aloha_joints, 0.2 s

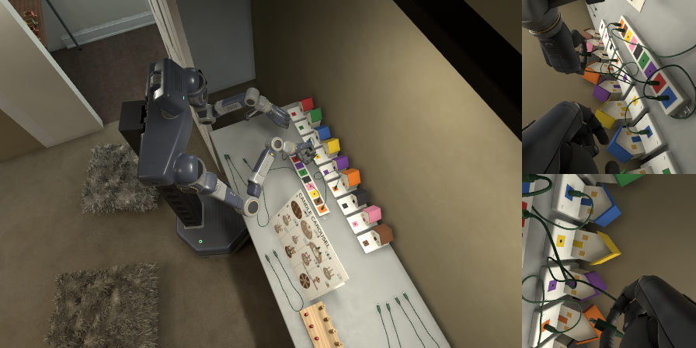R joints 8 43 -65 82 -12 -69 -9, 609 -24 188, 60 -57 -56, 63 77 -10, 1, tips 18 34 106, 19 56 108, 6 45 63, -10 42 56, -22 42 51. L joints 73 18 -72 116 29 -69 -64, 499 218 193, 55 32 -77, -50 87 0, 12, tips 18 -28 106, 18 -65 107, 7 -44 75, -10 -41 66, -21 -39 59. Torso joints 618. Base. Camera 342 -780 1607, 1 45 -89, 100 -8 -3
[1.271, 0.322, -1.257, 2.023, 0.514, -1.196, -1.118, 0.12, 0.018, -0.028, 0.106, 0.018, -0.065, 0.107, 0.007, -0.044, 0.075, -0.010, -0.041, 0.066, -0.021, -0.039, 0.059, 0.133, 0.757, -1.137, 1.432, -0.211, -1.207, -0.161, 0.01, 0.018, 0.034, 0.106, 0.019, 0.056, 0.108, 0.006, 0.045, 0.063, -0.010, 0.042, 0.056, -0.022, 0.042, 0.051, 0.618, 0.000, 0.000, 0.000]

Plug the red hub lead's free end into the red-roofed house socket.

[1.270, 0.322, -1.257, 2.024, 0.514, -1.197, -1.117, 0.13, 0.018, -0.027, 0.106, 0.018, -0.065, 0.107, 0.007, -0.044, 0.074, -0.011, -0.040, 0.066, -0.022, -0.039, 0.060, 0.115, 0.778, -1.136, 1.395, -0.219, -1.187, -0.166, 0.00, 0.018, 0.041, 0.102, 0.020, 0.048, 0.104, 0.006, 0.045, 0.063, -0.011, 0.043, 0.056, -0.021, 0.041, 0.052, 0.618, 0.000, 0.000, 0.000]
